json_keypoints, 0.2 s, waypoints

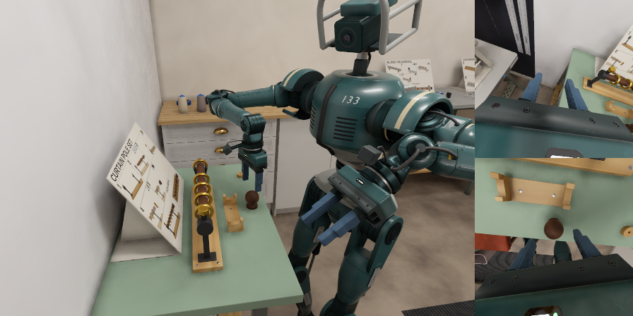R 309 -137 100, 0 -1 -100, -2 -100 1, 74. L 443 299 269, 80 -17 -57, -20 -98 1, 46. Base. Camera 763 592 605, -43 -79 -43, -87 49 -1
{"right": {"points": [308.6, -135.5, 220.3, 309.7, -90.2, 99.7, 308.3, -183.9, 100.9]}, "left": {"points": [347.1, 319.5, 337.4, 436.6, 266.5, 269.1, 450.0, 331.0, 268.4]}, "base": [0.0, 0.0, 0.000]}

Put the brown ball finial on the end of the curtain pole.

{"right": {"points": [308.7, -135.6, 190.3, 309.7, -90.6, 69.7, 308.2, -183.5, 70.9]}, "left": {"points": [346.2, 319.6, 337.2, 435.7, 266.6, 268.9, 449.1, 331.2, 268.2]}, "base": [-0.1, -0.1, 0.000]}
